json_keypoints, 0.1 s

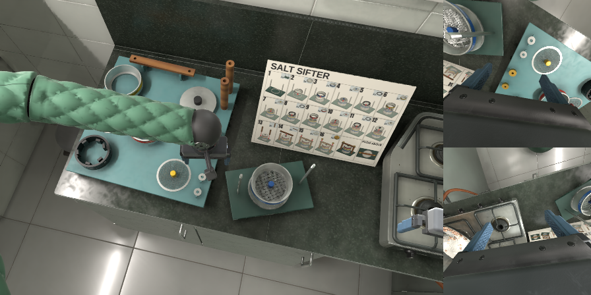R 548 -424 304, 0 0 -100, 0 100 0, 110. L 642 120 185, 1 -1 -100, -21 98 -1, 101. Camera 333 3 1088, 37 9 -93, 24 -97 0
{"right": {"points": [548.1, -424.0, 423.9, 547.9, -488.9, 303.8, 548.0, -358.9, 303.9]}, "left": {"points": [640.6, 120.8, 305.5, 629.0, 178.9, 185.0, 654.5, 61.1, 186.0]}}

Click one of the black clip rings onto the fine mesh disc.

{"right": {"points": [548.4, -423.4, 424.1, 548.0, -488.4, 304.1, 548.1, -358.4, 304.1]}, "left": {"points": [638.5, 173.1, 301.3, 624.5, 232.1, 181.2, 654.5, 114.0, 181.5]}}
